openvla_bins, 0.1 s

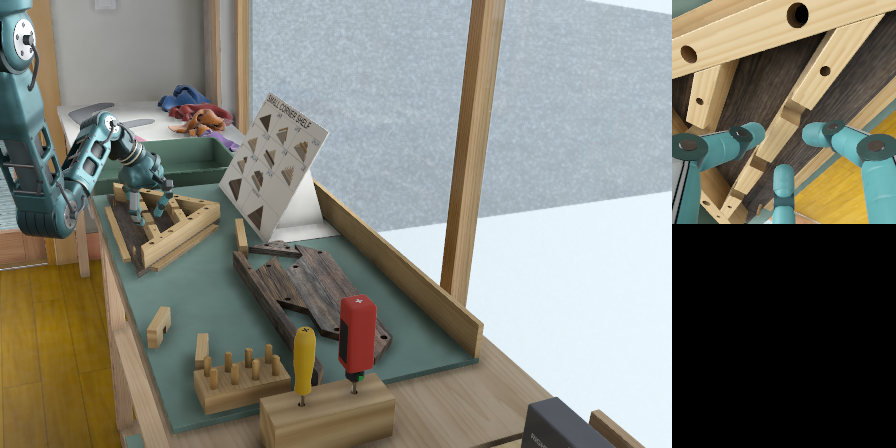R -443 -26 1667, -7 80 60, -93 17 -33, 37, tips 0 -27 153, 23 13 152, -23 13 152. Base. Camera 725, 4 -92 -39

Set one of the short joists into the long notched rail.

138 134 110 124 138 135 64 128 128 128 128 128 128 128 128 128 128 128 128
